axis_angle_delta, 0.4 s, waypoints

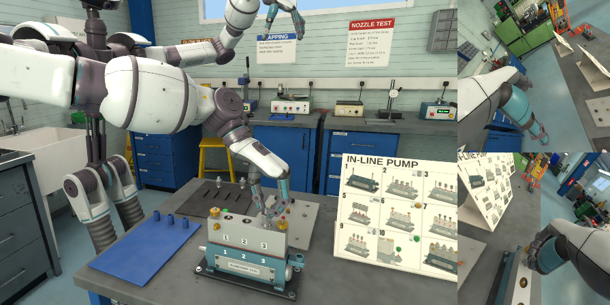R 737 -250 210, -1 -2 -100, 97 -23 0, 10, tips 22 43 154, 34 72 154, 9 73 155. L 637 370 633, -1 0 -100, -96 -27 1, 119, tips 21 14 152, 30 -130 154, 6 -130 154. Base. Camera 873 -817 540, -36 88 -32, 93 37 -3

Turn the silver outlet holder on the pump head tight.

right position: 0.1 -0.2 0.0; rotation: 0.03 0.00 1.00 34.2; gripper: 0.6; thumb: -0.2 0.4 -0.1; middle: 0.0 0.0 0.0
left position: 0.1 0.0 -0.1; rotation: 0.54 0.82 0.19 0.1
base: 0.0 0.0 0.0
